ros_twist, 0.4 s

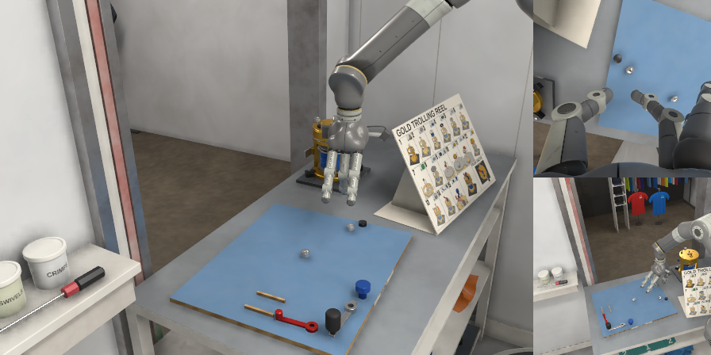R 625 201 942, 1 0 -100, -28 96 0, 30, tips 0 -28 176, 30 125 157, 0 26 178, -30 124 157. Base. Camera 98 1320 1522, 52 -75 -41, -83 -56 -4

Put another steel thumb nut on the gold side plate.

twist: {linear: {x: -0.044, y: 0.037, z: -0.142}, angular: {x: 0.01, y: 0.01, z: 0.14}}
gripper: {position: 0.029}
thumb: {thumb_x: 0.000, thumb_y: 0.000, thumb_z: 0.000}
index: {index_x: 0.000, index_y: 0.000, index_z: 0.000}
middle: {middle_x: 0.000, middle_y: 0.000, middle_z: 0.000}
ring: {ring_x: 0.000, ring_y: 0.000, ring_z: 0.000}
cmd_vel: {linear: {x: 0.000, y: 0.000}, angular: {z: 0.000}}
